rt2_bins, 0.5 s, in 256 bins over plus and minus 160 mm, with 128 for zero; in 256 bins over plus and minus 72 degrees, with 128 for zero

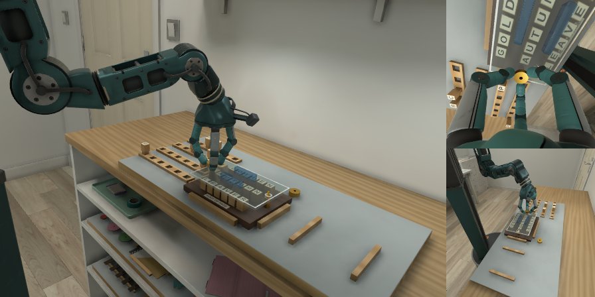R 296 -331 86, 0 0 -100, -67 74 0, 26, tips 0 -21 152, 19 11 152, -19 11 153. Base. Camera -396 -437 402, 92 11 -37, 14 -99 6

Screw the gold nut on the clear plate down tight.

0 128 128 128 128 128 148 205 128 127 128 130 128 128 128 128 128 128 128 128
